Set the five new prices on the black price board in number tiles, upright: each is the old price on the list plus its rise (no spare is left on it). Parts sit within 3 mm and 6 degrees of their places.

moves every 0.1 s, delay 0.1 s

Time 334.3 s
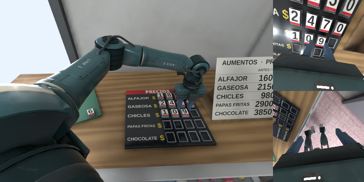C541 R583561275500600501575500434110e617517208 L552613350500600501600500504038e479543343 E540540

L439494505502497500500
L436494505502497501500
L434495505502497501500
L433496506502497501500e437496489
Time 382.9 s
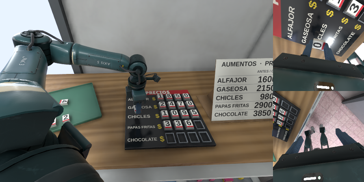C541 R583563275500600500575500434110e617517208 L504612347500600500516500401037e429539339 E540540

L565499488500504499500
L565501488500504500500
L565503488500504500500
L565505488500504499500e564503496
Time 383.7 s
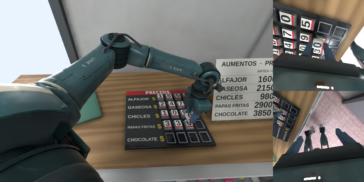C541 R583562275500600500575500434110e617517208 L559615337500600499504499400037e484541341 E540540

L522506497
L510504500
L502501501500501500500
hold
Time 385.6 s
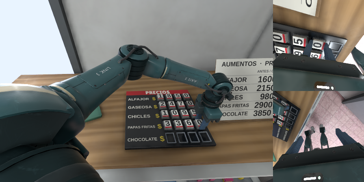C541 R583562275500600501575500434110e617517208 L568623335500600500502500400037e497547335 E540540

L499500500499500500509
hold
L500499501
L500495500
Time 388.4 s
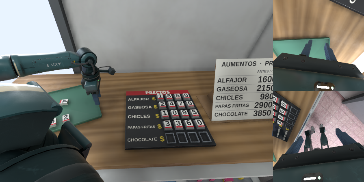C541 R583563275500600500575500434110e617517208 L451611362501600500512500401042e397544315 E540540

L439504513500499501500e486504476
L439505513500498501500e489504479
L440506513e492502484
L445506512501499500500e495503489
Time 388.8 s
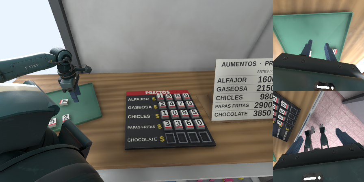C541 R583563275500600501575500434110e617517208 L424613368501600499513499401042e390546304 E540540

L452506510501499501500
L466507508500499501500
L479507505
L491504503
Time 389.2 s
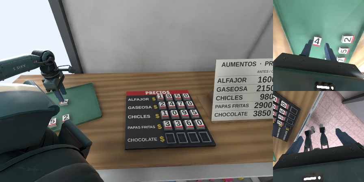C541 R583563275500600501575500434110e617517208 L406617372501600499515499401042e389547301 E540540

hold
hold
L500504499500499500500
L500509499
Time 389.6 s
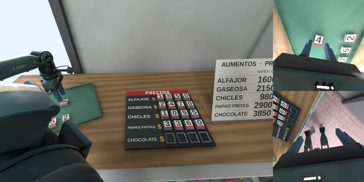C541 R583563275500600500575500434110e617517208 L405617372500600500515499401042e389547301 E540540

L501513500
L501514500
L500512500
L500509500
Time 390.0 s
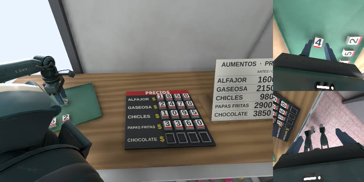C541 R583563275500600500575500434110e617517208 L405623372500600499516499401042e389547302 E540540

L500506500
L500504500
L500502500
hold
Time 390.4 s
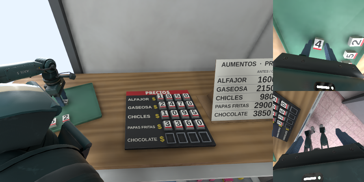C541 R583563275500600500575500434110e617517208 L405625372500600499515499401042e390546303 E540540

L500500500500500500460
L500500500500500500460
L500500500500500500460
L500500500500500500467
hold
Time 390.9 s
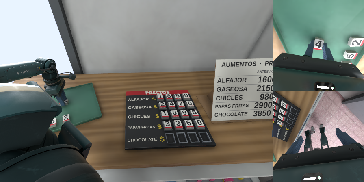C541 R583563275500600500575500434110e617517208 L405625372500600499515499401028e390546303 E540540

hold
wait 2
L500495500
L500490500e498503495
L500486500
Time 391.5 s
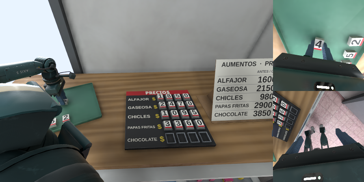C541 R583563275500600500575500434110e617517208 L405624372500600499515499401027e390546303 E540540

L501483500
L507486497500497500500
L516490493500494500500
L531492487500490500500
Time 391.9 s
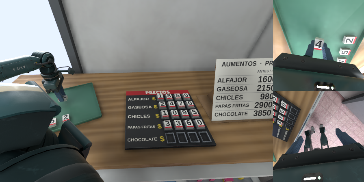C541 R583563275500600500575500434110e617517208 L407617371500600500518500402027e389547301 E540540

L545492482500486500500e499502497
L554492479500483499500e500501500
L557493478500482499500e502500505
L558495477499482499500e505498512
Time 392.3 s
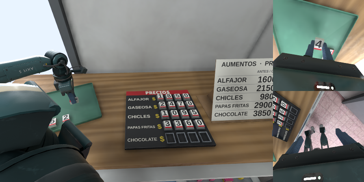C541 R583563275500600500575500434110e617517208 L427614363500600500539500408027e388547300 E540540

L558496477499482499500e509499518
L558498476499481499500
L558499477500481499500
L558500476500481499500
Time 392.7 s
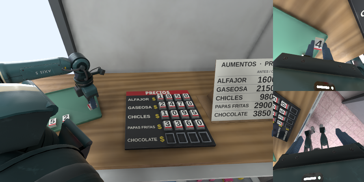C541 R583563275500600500575500434110e617517208 L452613352500600500563500422027e392546307 E540540

L558499477499481499500
L558499477499481499500
L558499477499481499500
L558499476500481499500
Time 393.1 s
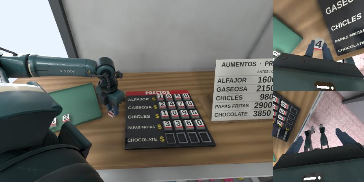C541 R583563275500600500575500434110e617517208 L477612342500600500582500443027e404542323 E540540

L558499476500481499500e553491536
L557500477499481499500
L557501477499481499500
L558504476499482500500
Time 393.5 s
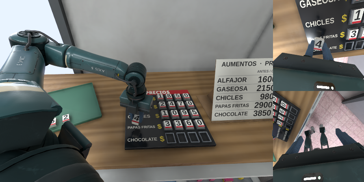C541 R583563275500600500575500434110e617517208 L502612331500600500595500468027e427539339 E540540

L557505477500482500500
L552506479500483499500e561501508
L545506481500485499500e552500503
L532507487499489499500
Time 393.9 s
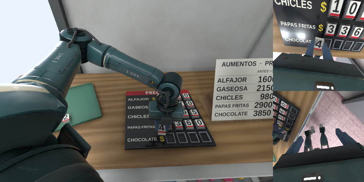C541 R583563275500600500575500434110e617517208 L526614322500600500600500494027e456539345 E540540

L520507492499493499500
L509504497
hold
hold
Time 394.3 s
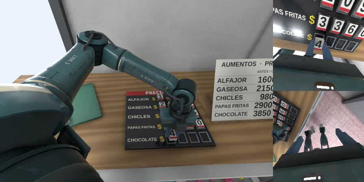C541 R583563275500600500575500434110e617517208 L534617318500600500600500503027e467541345 E540540

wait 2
L499503502
L498507503
L499510502
L500510500
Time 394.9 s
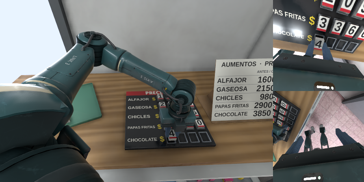C541 R583563275500600500575500434110e617517208 L533618319500600500600500503027e467542345 E540540

L500509499
L500508500
L500507500
L500506500
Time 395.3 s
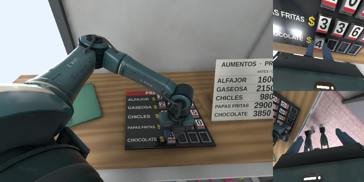C541 R583563275500600500575500434110e617517208 L533622319500600500600500503027e467544345 E540540

hold
L500504500500499500500
hold
hold
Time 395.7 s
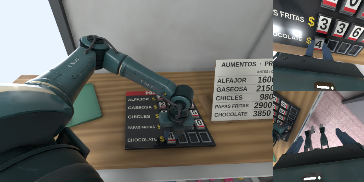C541 R583563275500600501575500434110e617517208 L533623319500600500600500503027e468544345 E540540

L500503500500500500510
L500502500500500500509
L500501500
L500498500
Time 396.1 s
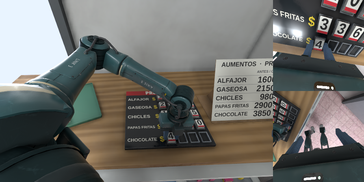C541 R583563275500600500575500434110e617517208 L533623319500600500600500503036e468544345 E540540

L500494500
L500490500
L500486500
L499484501
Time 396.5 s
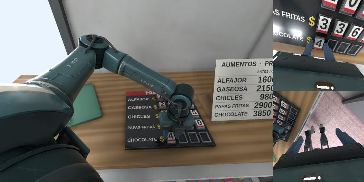C541 R583563275500600500575500434110e617517208 L533621319500600500600500504036e467543345 E540540

L493488503
L484492508499499500506
L468492516498497500500
L454491522498496500500
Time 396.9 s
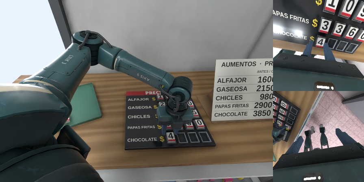C541 R583563275500600500575500434110e617517208 L530616321500600500600500504036e462541345 E540540

L445493525498495500500e437496490
L441496526498495500500e433497484
Re500499501 L440498525497495500500
L438500523497494500500
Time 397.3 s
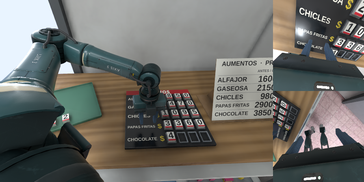C541 R583563275500600500575500434110e617517208 L507613331501600496599499511042e435540342 E540540

L437502520497494500500
L437500518498495500500
L436501514498495501500
L435500510498494501500
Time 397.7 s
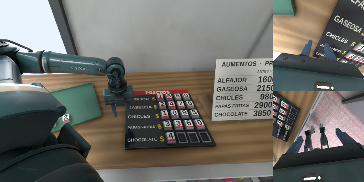C541 R583563275500600501575500434110e617517208 L480612341503600492598499519042e408542327 E540540

L435500506498494500500e463509450
L434500502497494500500e468511449
L435500498497494500500e475509451
L435500495497495500500e480505452
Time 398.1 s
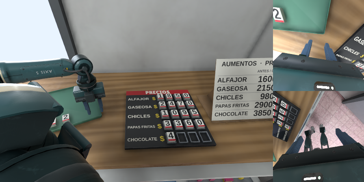C541 R583562275500600500575500434110e617517208 L452612344504599488596499528042e391545305 E540540

L435500492498495500500e484504452
L435500489498494500500e488500455
L435502486497494500500e492499460
L438504485497495500500e495500465
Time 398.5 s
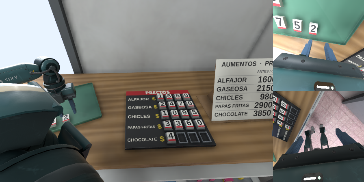C541 R583563275500600500575500434110e617517208 L423612340507599485593499536042e383547284 E540540

L443507485498496500500e497499471
L451509487498496500500e499501480
L465507491499497500500
L479505494499498500500
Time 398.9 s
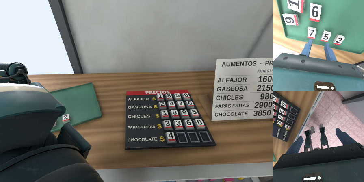C541 R583563275500600500575500434110e617517208 L398615334509598482590499543042e381548272 E540540

L490503497
hold
hold
hold
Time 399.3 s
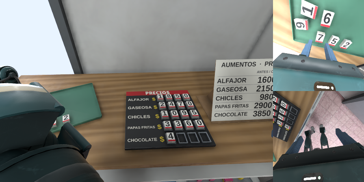C541 R583563275500600500575500434110e617518208 L392617332510598481590500544042e381548270 E540540

L502504502
L502509503500499500500
L502513502
L501514501
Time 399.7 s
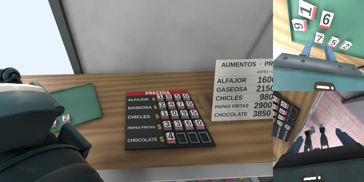C541 R583563275500600500575500434110e617518208 L393620333510598481589500545042e381548271 E540540

L500513500
L500510500
L500506500
L500504501e500504498
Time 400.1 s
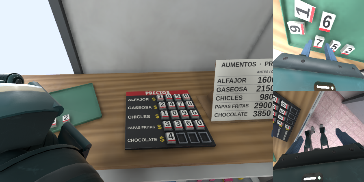C541 R583563275500600500575500434110e617518208 L393625333510598481589500545042e381549272 E540540

hold
L500500500
hold
L500500500500500500460
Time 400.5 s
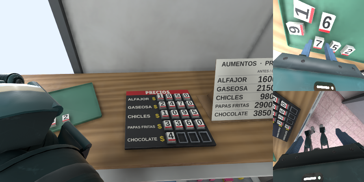C541 R583562275500600500575500434110e617517208 L393625333510598481589500545042e382549272 E540540

L500500500500500500460
L500500500500500500464
hold
hold
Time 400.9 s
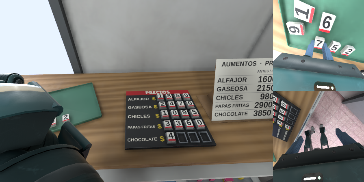C541 R583563275500600500575500434110e617517208 L393625333510598481589500545027e382549272 E540540

hold
L500495500
L500490500
L500486500
L501484499
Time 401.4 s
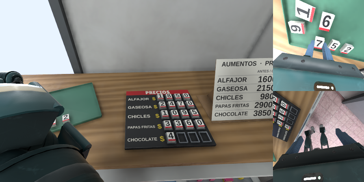C541 R583563275500600500575500434110e617517208 L393622333510598482589500545027e381549272 E540540

L508486499500501500500
L517490498500502500500e500500498
L533492497500503500500e500501500
L548493496500504500500e500500505
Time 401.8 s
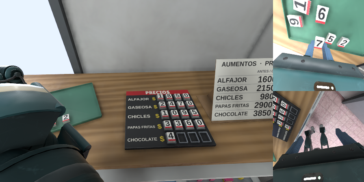C541 R583563275500600500575500434110e617517208 L398616333509598482590500543027e381547271 E540540

L558493495500504500500e501500514
L561493495500504499500e502501520
L562494495500505499500e503500527
L563495495499505499500e504499534
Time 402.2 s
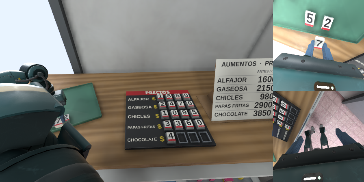C541 R583563275500600500575500434110e617518208 L424613330507598482593500537027e382547276 E540540

L562497494499505499500e508502540
L562498495500505499500
L563499495500505499500
L563499495500505499500
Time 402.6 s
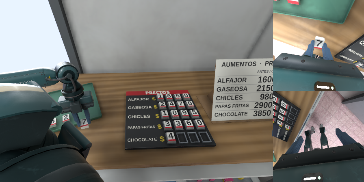C541 R583563275500600500575500434110e617517208 L451612328506598481595500530027e386547294 E540540

L563499495500505499500
L563499494500505499500
L562499494499505499500
L562499495499505499500
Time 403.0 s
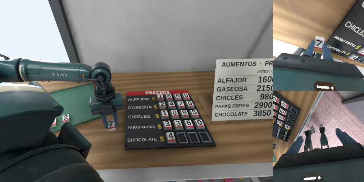C541 R583563275500600500575500434110e617517208 L478612325504598480598500522027e401543319 E540540

Re500500500 L563499496500505499500e563489545
L563500495500505499500e567489538
L563500496500505499500e568493529
L563503495500505499500e567496522
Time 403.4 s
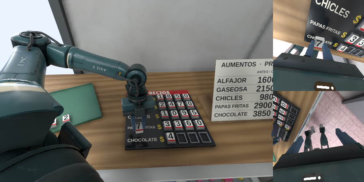C541 R583563275500600500575500434110e617518208 L505612322503598479599500514027e428539339 E540540

Re500501500 L563504496500505499500
L563505495500505499500e565502508
L558506496500505499500e559504502
L551505497500504499500e550504498
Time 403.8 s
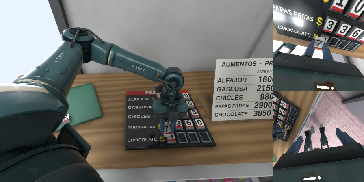C541 R583563274500600500575500434110e617518208 L532613320501598479600500506027e457539345 E540540

L535507497500503499500e536504496
L522506499e521504497
L510504501
hold
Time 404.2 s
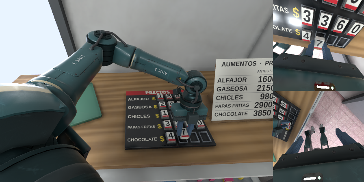C541 R583563275500600500575500434110e617518208 L545616318501598479600500503027e474541344 E540540

L500501500
hold
hold
L499503500
L498507500
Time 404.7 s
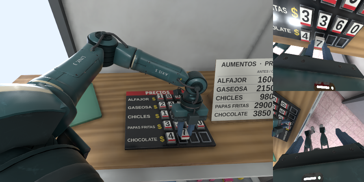C541 R583563275500600500575500434110e617518208 L545617319501598479600499503027e475541344 E540540

L499509501
L500510501
L500510500
L500508500
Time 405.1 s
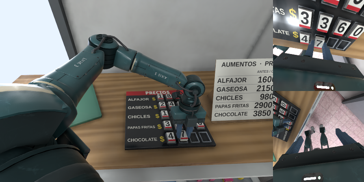C541 R583563275500600500575500434110e617518208 L545621319501598479600499503027e475543344 E540540

L500507500
L500506500
hold
L500504500
